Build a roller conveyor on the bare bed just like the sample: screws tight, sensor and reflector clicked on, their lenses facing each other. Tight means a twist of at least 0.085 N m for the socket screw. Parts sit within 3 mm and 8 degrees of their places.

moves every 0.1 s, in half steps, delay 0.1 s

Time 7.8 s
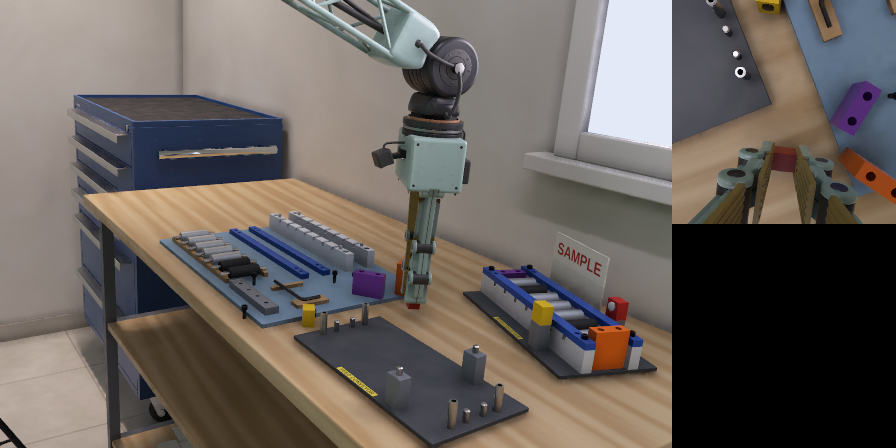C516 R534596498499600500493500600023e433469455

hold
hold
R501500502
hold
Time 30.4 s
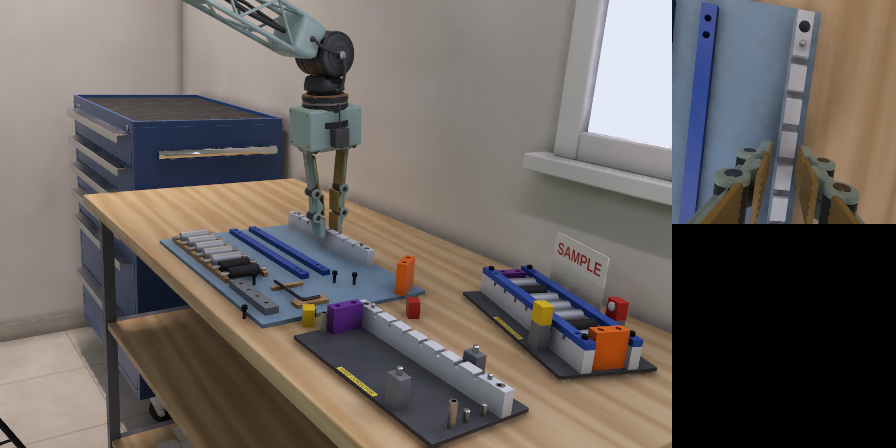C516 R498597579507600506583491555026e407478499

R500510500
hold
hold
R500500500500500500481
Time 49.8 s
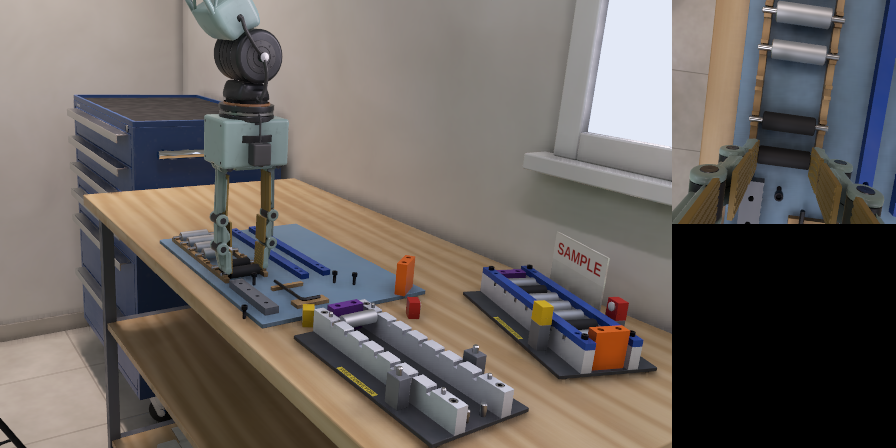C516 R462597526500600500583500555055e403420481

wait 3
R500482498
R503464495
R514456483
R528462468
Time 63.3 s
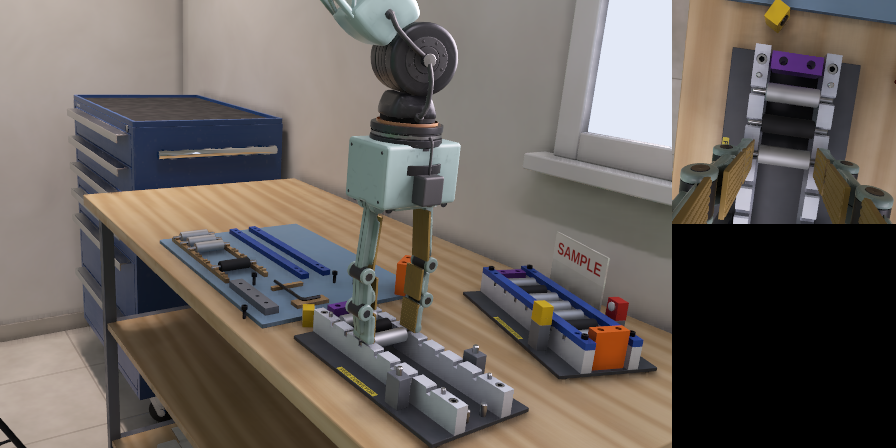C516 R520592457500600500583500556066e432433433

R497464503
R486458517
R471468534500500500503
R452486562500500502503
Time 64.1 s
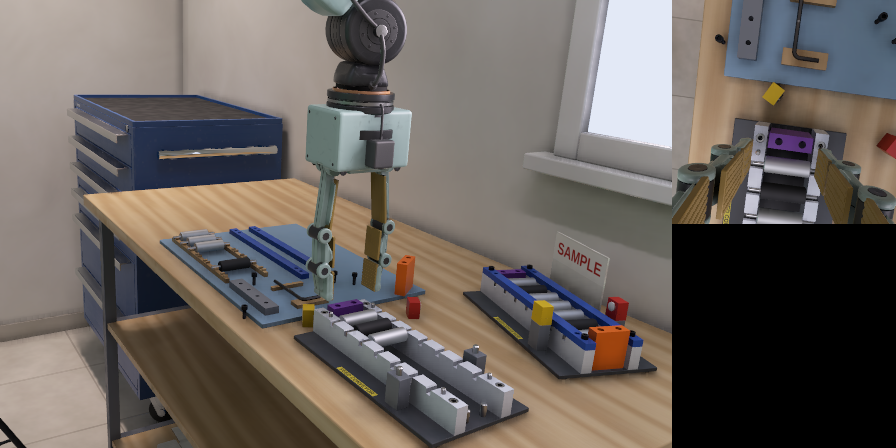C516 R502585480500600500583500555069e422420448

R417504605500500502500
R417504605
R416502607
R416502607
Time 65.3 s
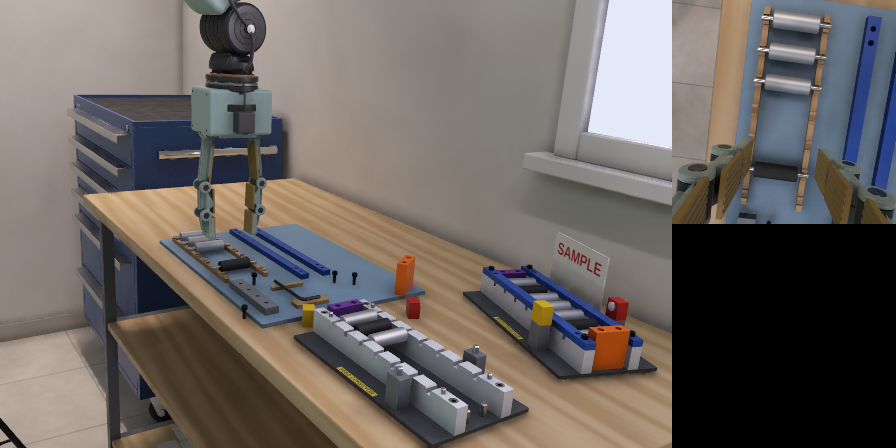C516 R449587547500600499583500555069e391416493

R446510569
R467518543
R485522519
R497516505
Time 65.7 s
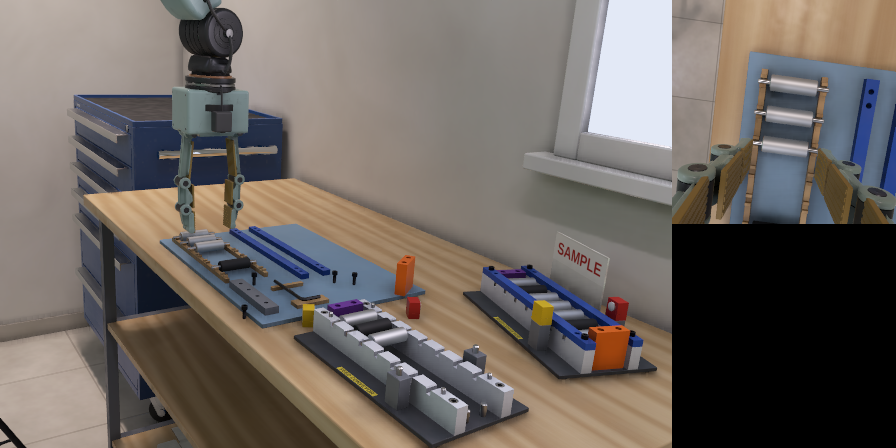C516 R441591557500600499583501555069e386419500

hold
hold
hold
R500514500
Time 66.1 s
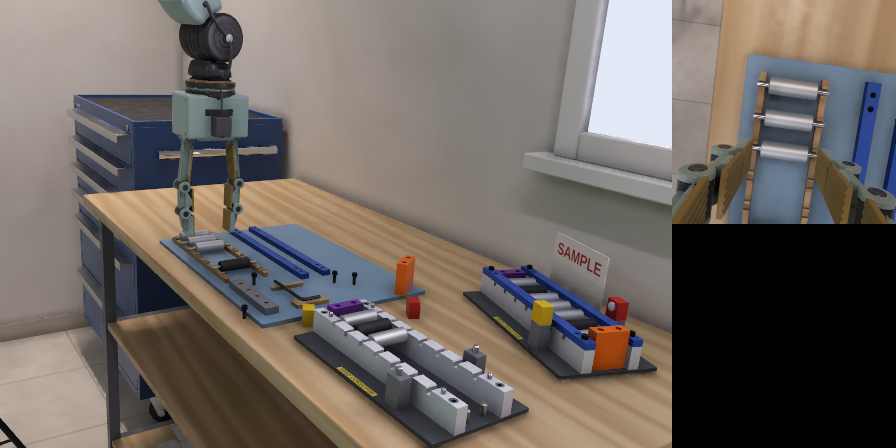C516 R441591557500600500583500555069e387420500

R500526500
R500530500
R502522500
R502510500
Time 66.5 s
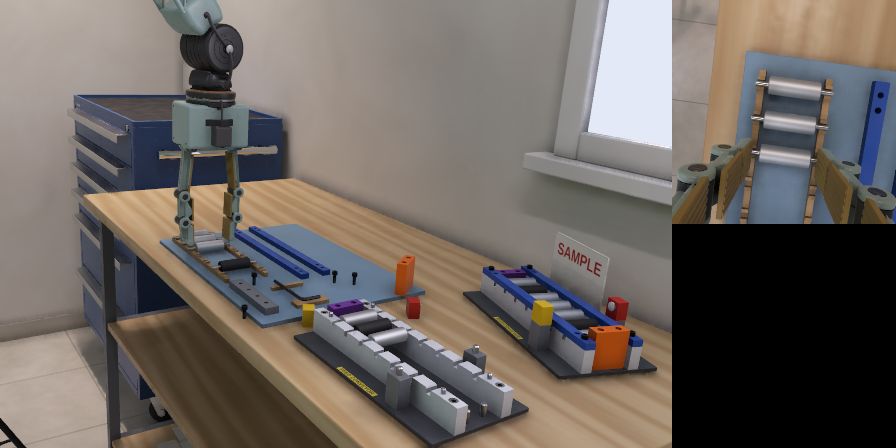C516 R441596557499600500583501555069e388424501

hold
hold
R500500500500500498475
hold
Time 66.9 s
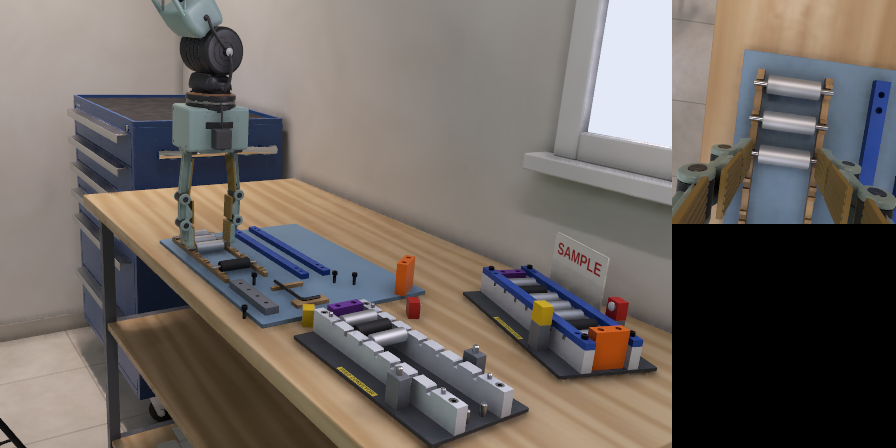C516 R442597557500600500583500555069e388424501

hold
hold
hold
hold
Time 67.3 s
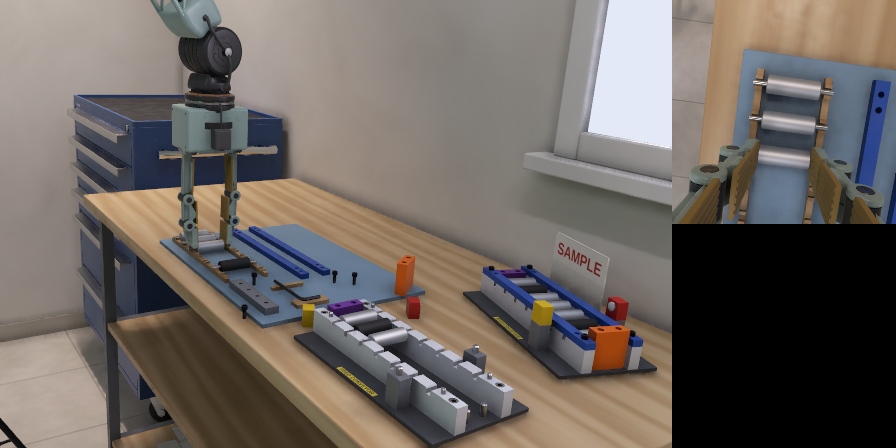C516 R441597557500600500583500555055e388424501

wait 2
R500482500
R503464497
R512456484
R525464467500500502500
R546480439
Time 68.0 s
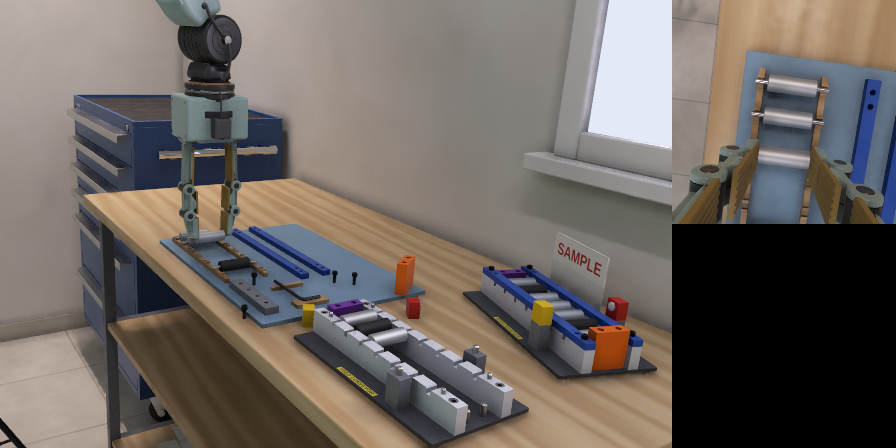C516 R443590555501600500583499556055e388418497

R566486417
R577492404
R580494398
R581492396
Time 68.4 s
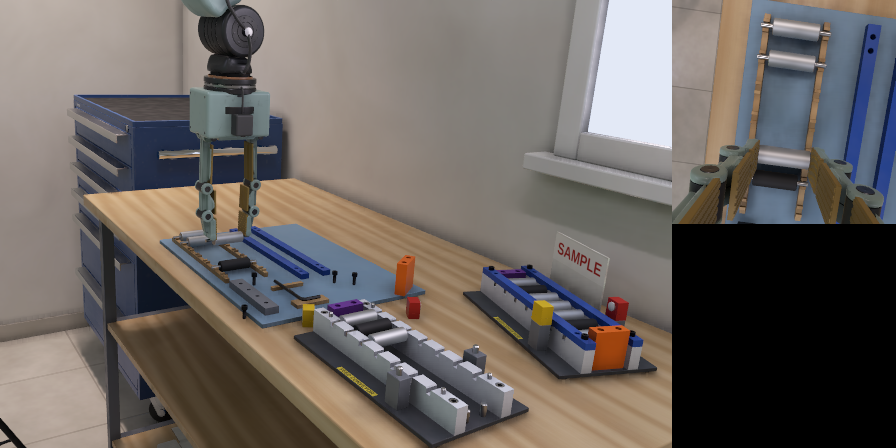C516 R457588538499600501583500556055e398415484

R581492396
R579492396
R579492396
R581494396
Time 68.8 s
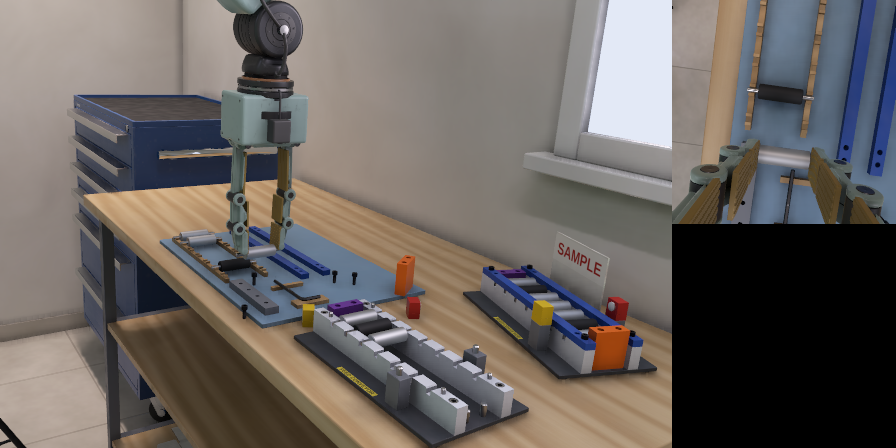C516 R474586516499600501583500556055e408415469

R580492398
R580492398
R579492396
R581494396
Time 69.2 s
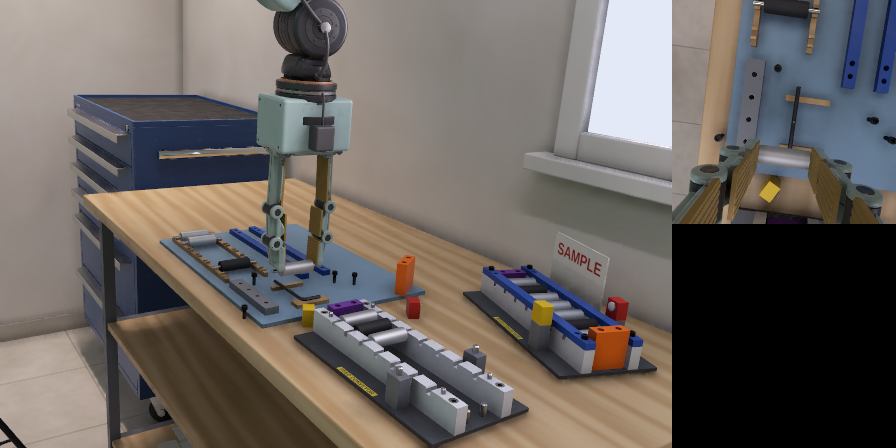C516 R491584494499600501583501556055e417417454

R581494396
R581492396
R581492396
R580494398
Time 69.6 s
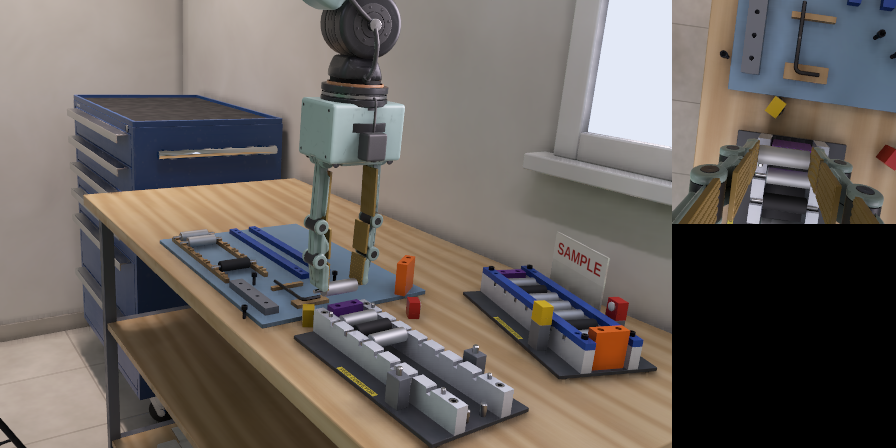C516 R506583475498600501583501556055e424420443

R577496404
R563504419
R548516440
R529526466
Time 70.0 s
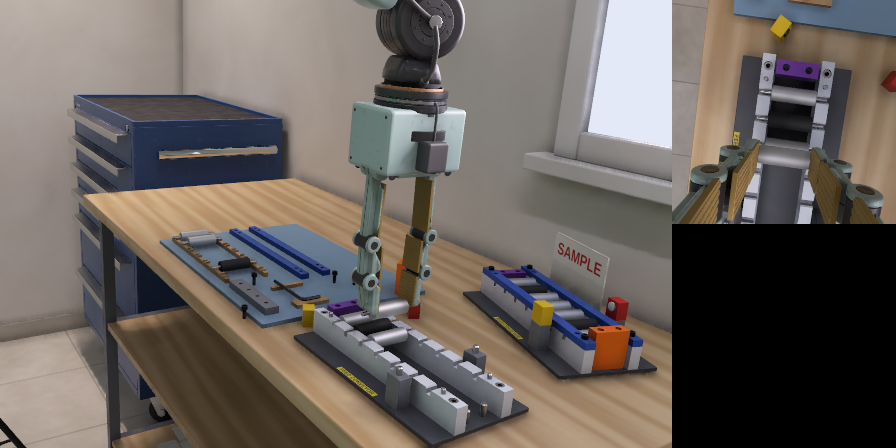C516 R522583453498600501583501555055e432429428

R512526486
R503518497
hold
hold
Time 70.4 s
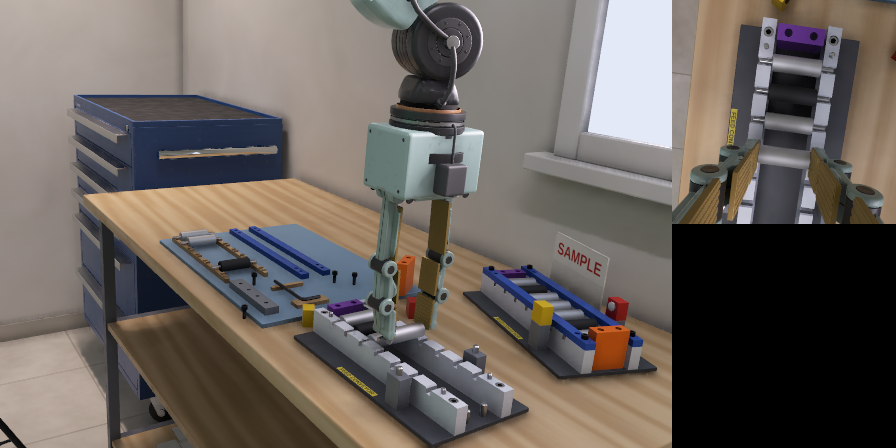C516 R525587450499600500583500555055e433432427

hold
R500508502
R500514502
R500520502
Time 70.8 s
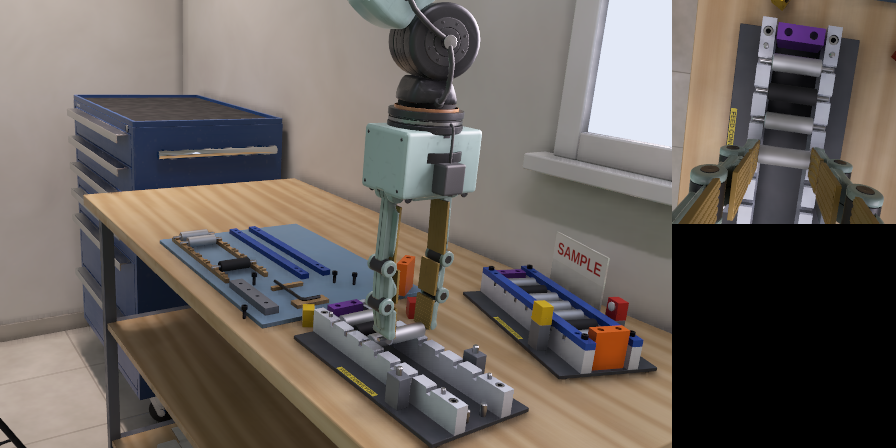C516 R525588450500600500583500555055e434433428

R500518502
R500516500
R500514500
R500508500
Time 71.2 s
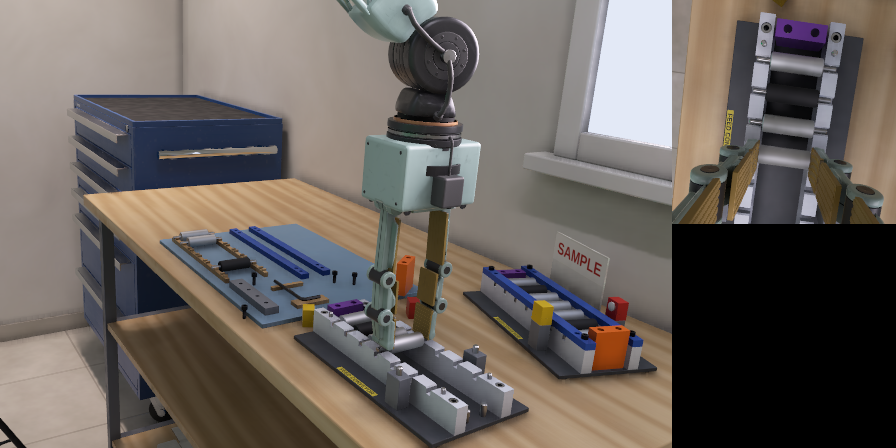C516 R525591450500600500583500555055e434435428

hold
hold
hold
R500500500500502500511
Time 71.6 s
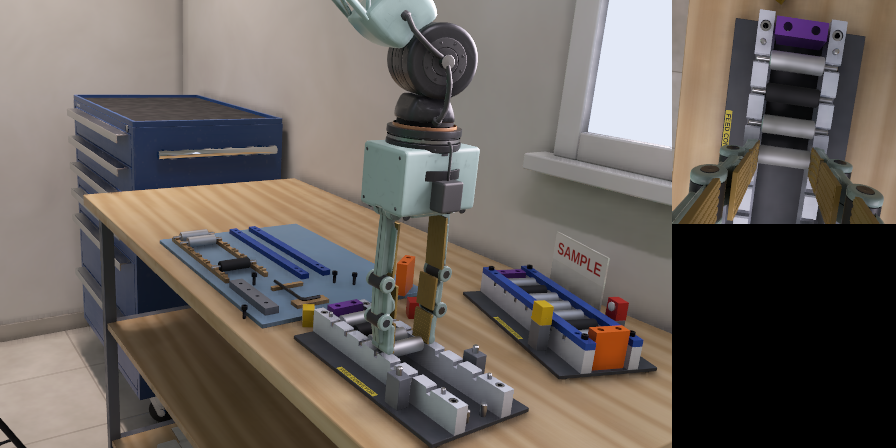C516 R525592450500600500583500555055e434436428

hold
R498500500500500500500
hold
R500500500
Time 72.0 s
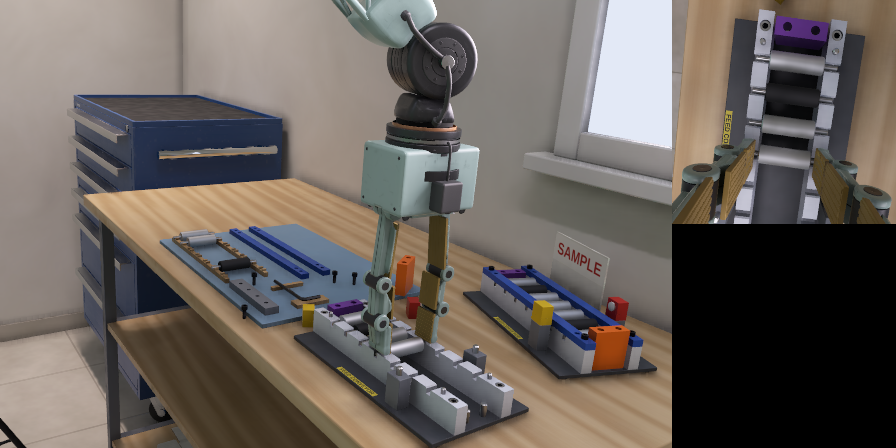C516 R525592450500600500583500555066e434435428

hold
hold
hold
R500480500
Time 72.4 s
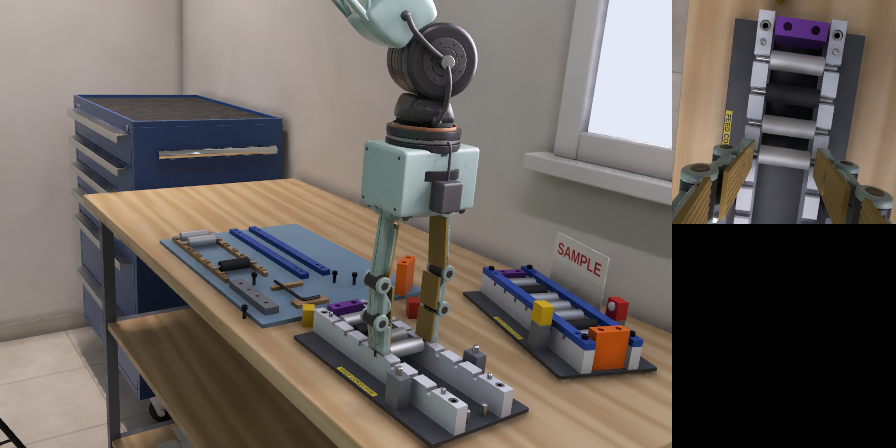C516 R525592450500600500583500555066e434435428

R497462503
R485456519
R472470538500500500503
R451488566500500502503
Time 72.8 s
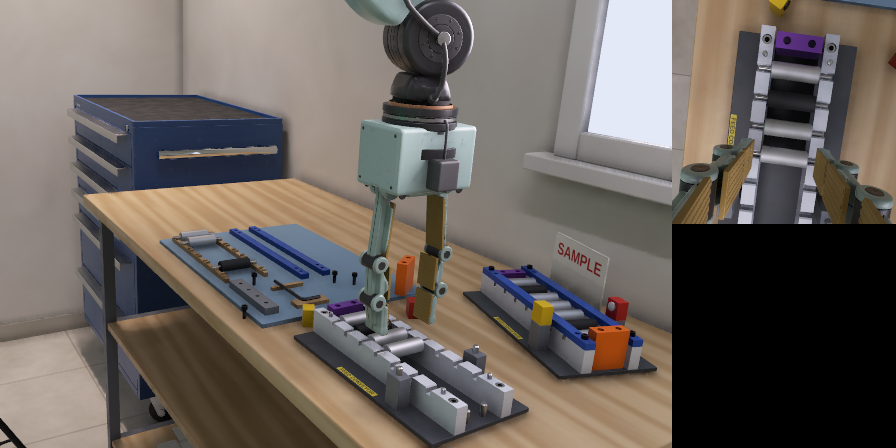C516 R522585454500600500584499555066e431428430

R431496588500500502503
R421502604
R416502609
R416502609
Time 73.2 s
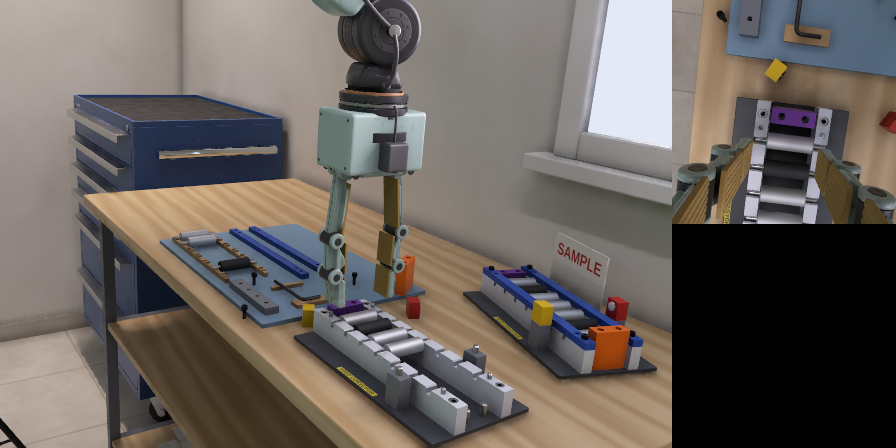C516 R506585474501600500584499555069e424421444

R416502607
R416502607
R416504609
R416502609
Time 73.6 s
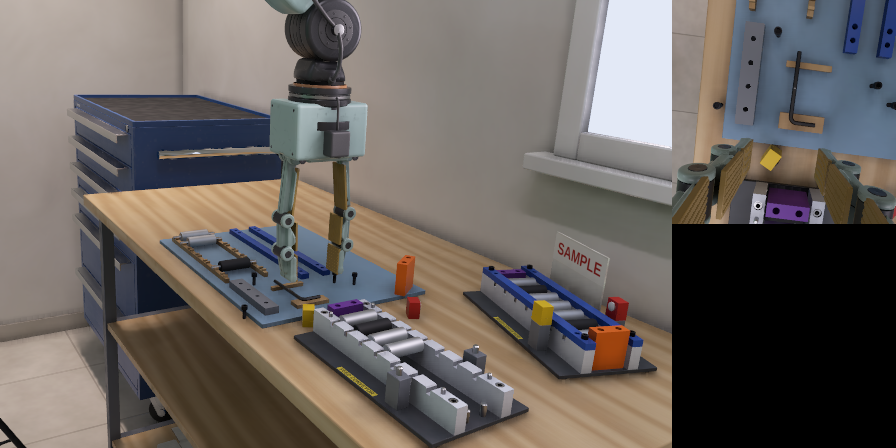C516 R491586494501600500584499555069e417417455

R418502610
R416504609
R416504609
R416504609
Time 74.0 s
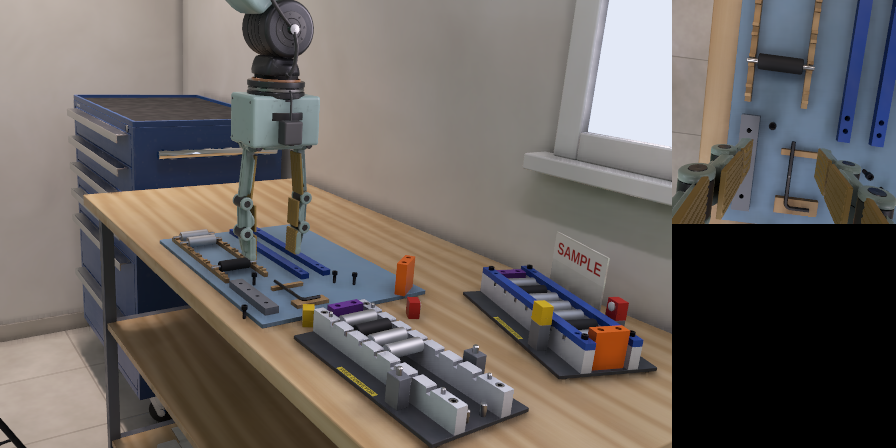C516 R471586520501600499584500555069e404415475

R416504609
R416504609
R416502607
R416502607
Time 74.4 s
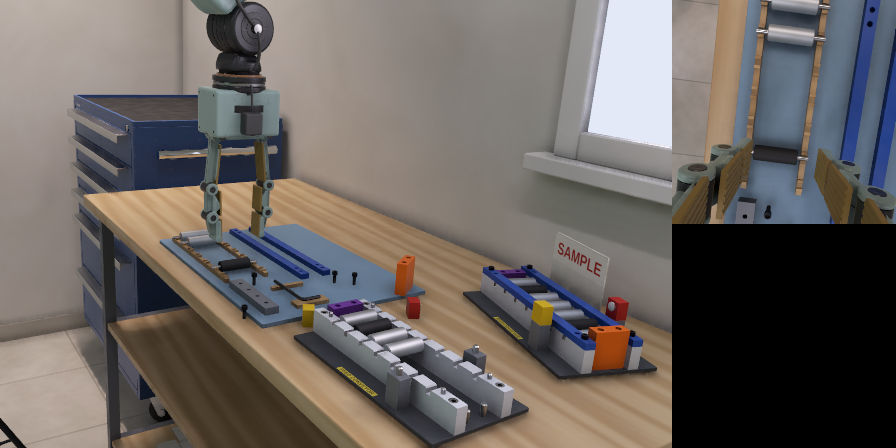C516 R453587543500600499584500555069e393416490

R419504604
R430508592
R443512575
R466516547
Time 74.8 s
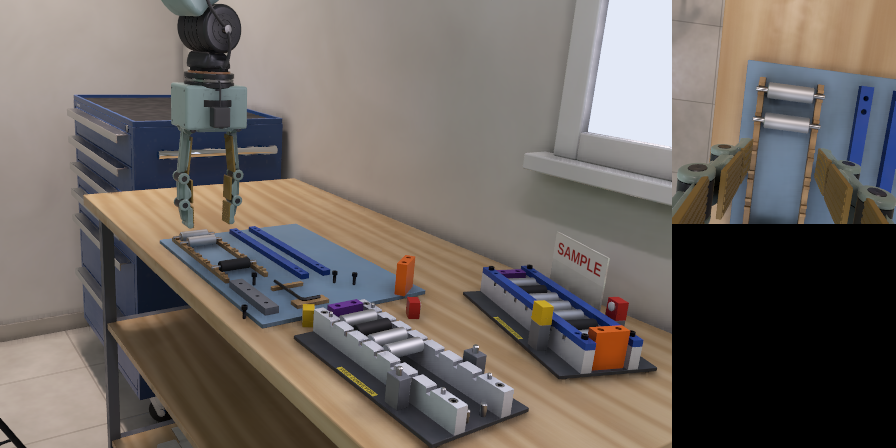C516 R438588562500600499584500555069e383419502

R485520521
R497516505
R500508500
hold
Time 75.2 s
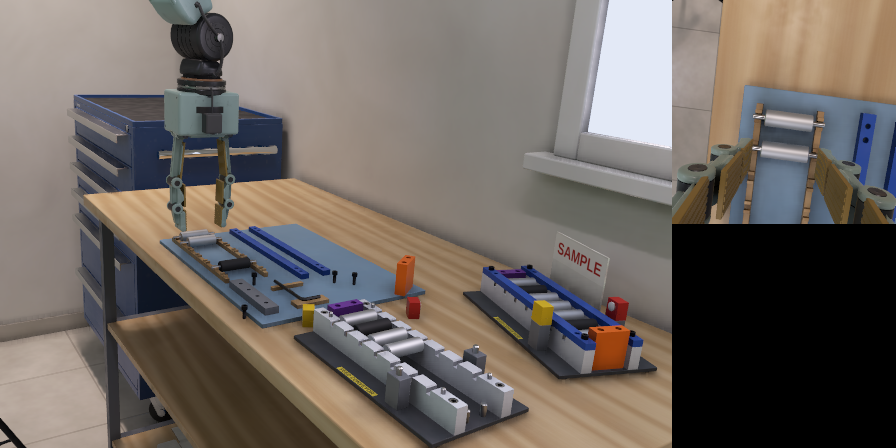C516 R436591565500600500584500555069e382421504

hold
R500514500
R500526500
R502530500
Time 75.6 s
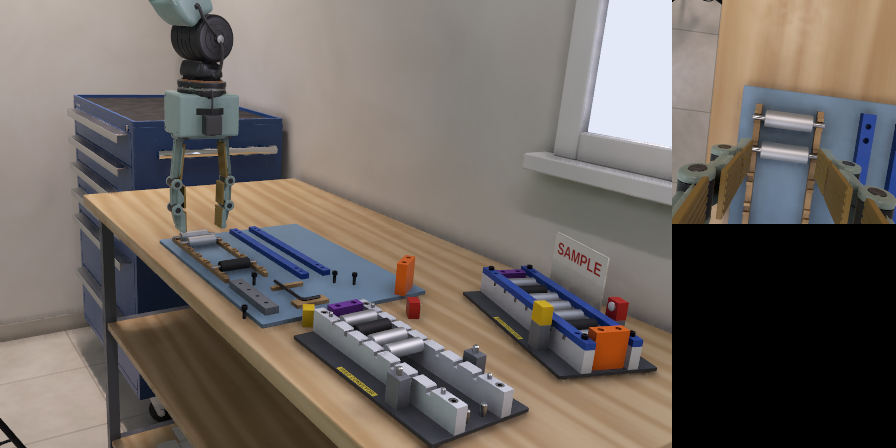C516 R436593565500600500584500555069e383422504

R502522500
R500512500
hold
hold
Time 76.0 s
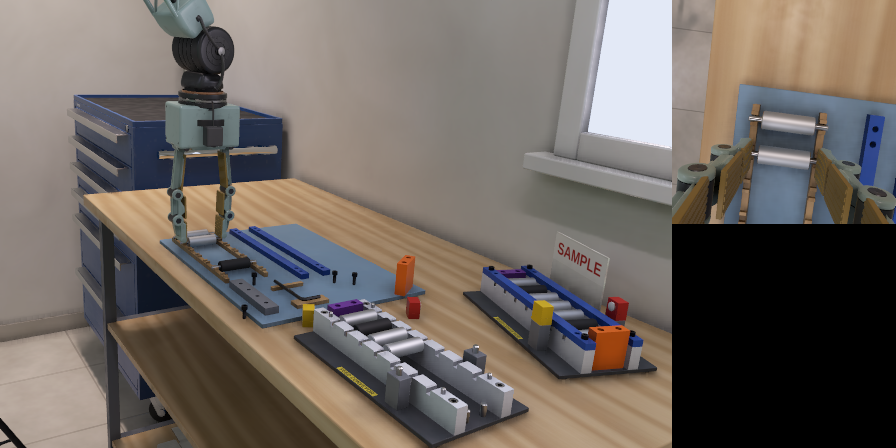C516 R436597565499600500584500555069e384425505

R500498500500498498475
hold
R500500500500500500500
R500500500
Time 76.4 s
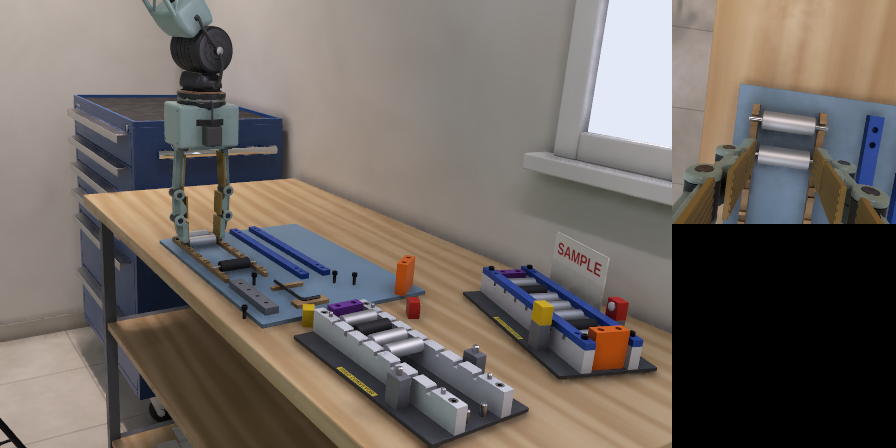C516 R436597565500600500583500556055e384425505

hold
hold
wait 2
R500482498
R503464497
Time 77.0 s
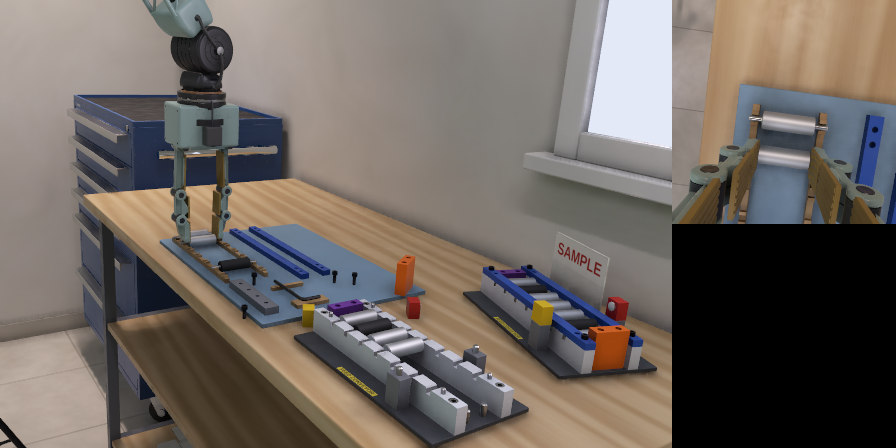C516 R436597565500600500583500555055e384424505

R513456482
R527464465
R548478438
R566488413
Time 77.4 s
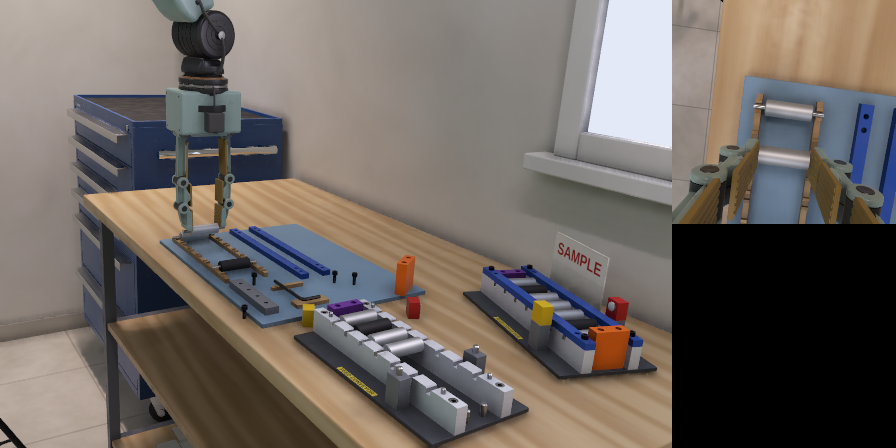C516 R439590562501600501583499556055e384419502

R578494400
R581492394
R581492394
R581494394
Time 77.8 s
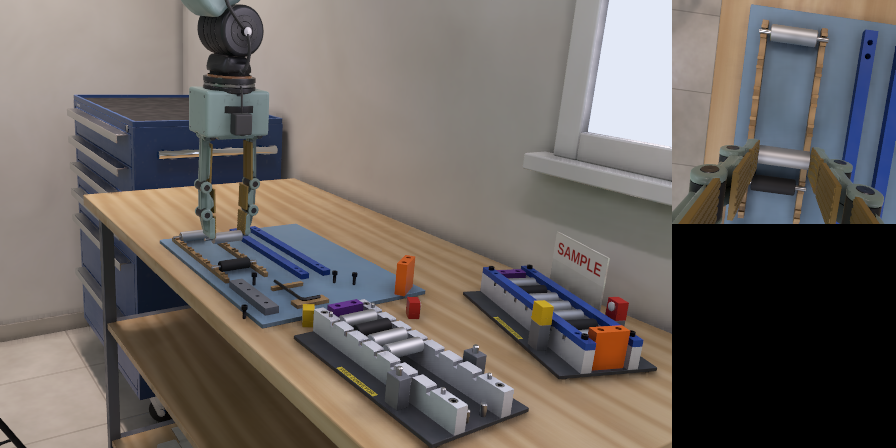C516 R456587539499600501583500555055e397415485

R581494394
R582492392
R582492392
R579494394
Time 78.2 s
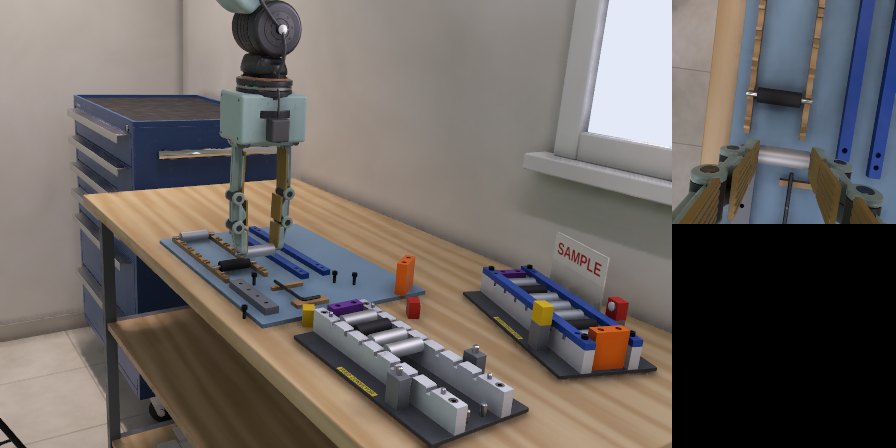C516 R473586517499600501583500555055e408415470

R579494394
R581494394
R582494392
R582494392
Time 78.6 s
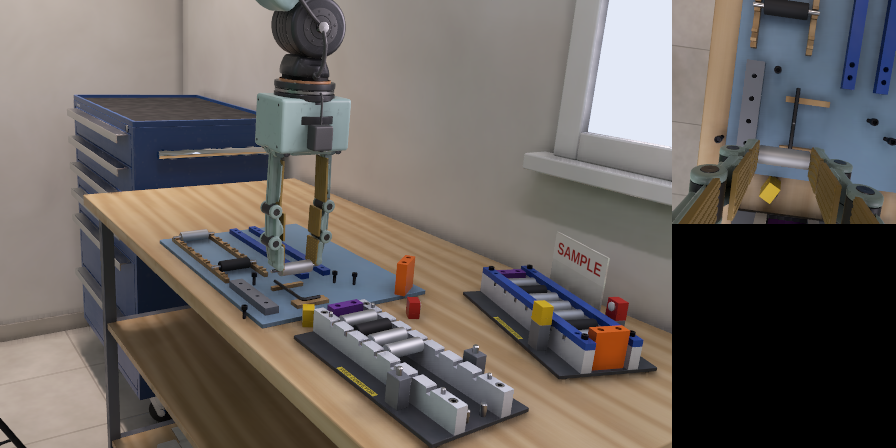C516 R490584494499600501583500555055e417417455

R581492394
R581492394
R583494395
R582494392
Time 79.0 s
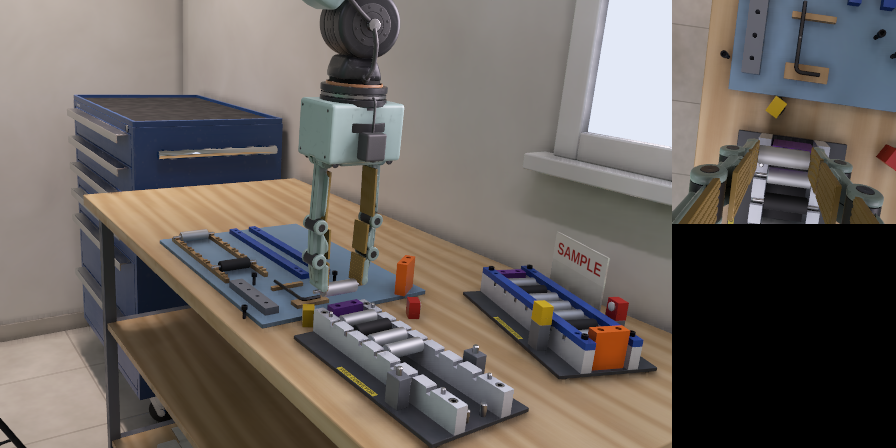C516 R508583471499600501583501555055e426422439

R579494394
R578494400
R566506417
R550518438
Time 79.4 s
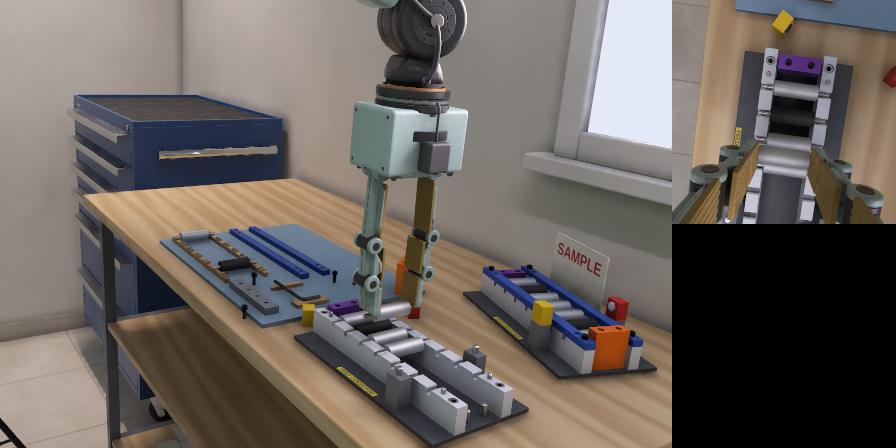C516 R524582450498600501583501555055e433430426

R527526463
R514528485
R503518497
hold
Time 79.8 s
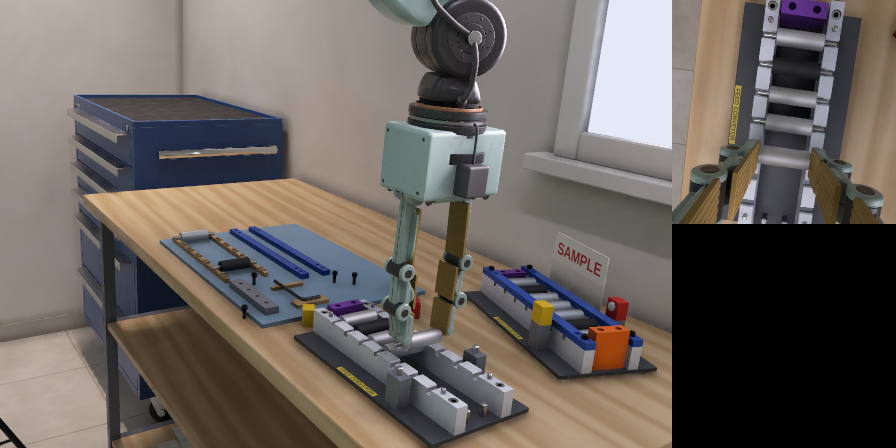C516 R530586443499600501583500555055e435435423

hold
hold
R500508502
R500514502
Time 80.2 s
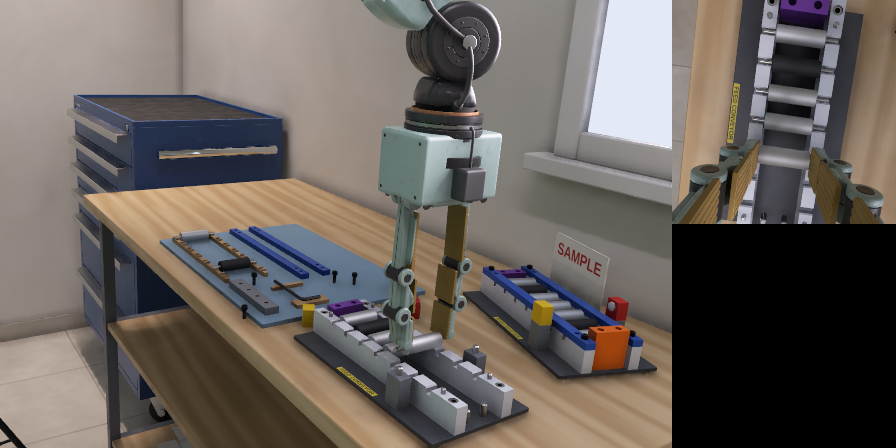C516 R530587443500600500583500555055e435435423

R500518500
R500516500
R500514500
R502514500
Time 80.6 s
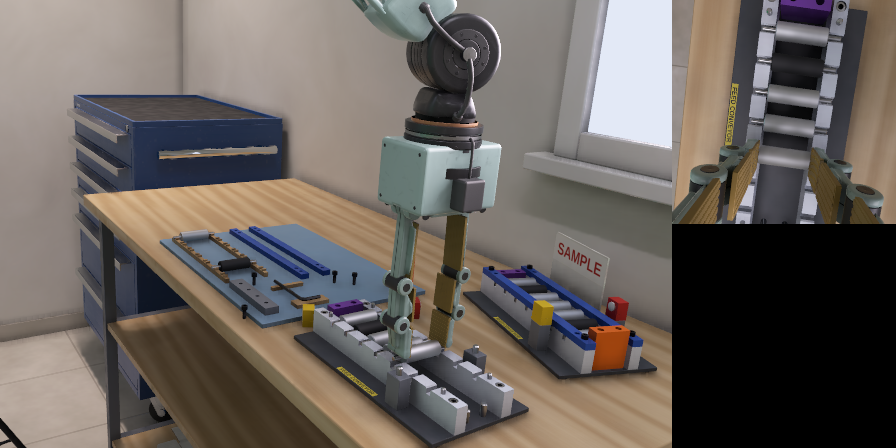C516 R530590443500600500583500555055e436437423

hold
R500502500
hold
hold
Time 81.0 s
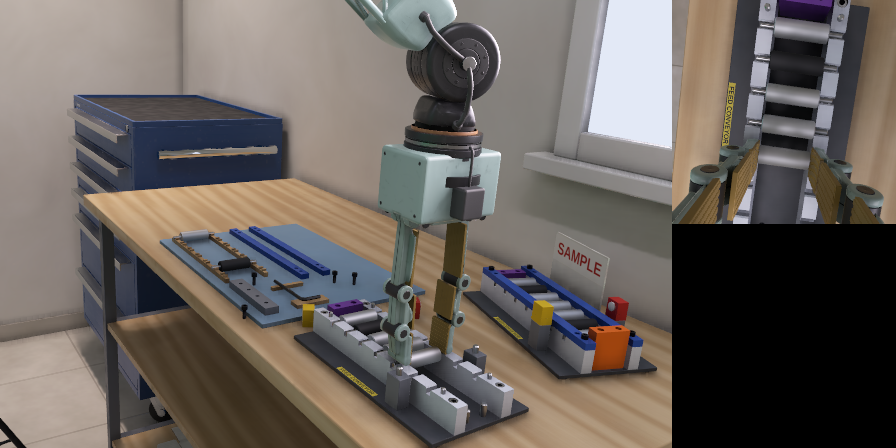C516 R530592443500600500583500555055e436438423

R500500500500500500511
hold
hold
hold
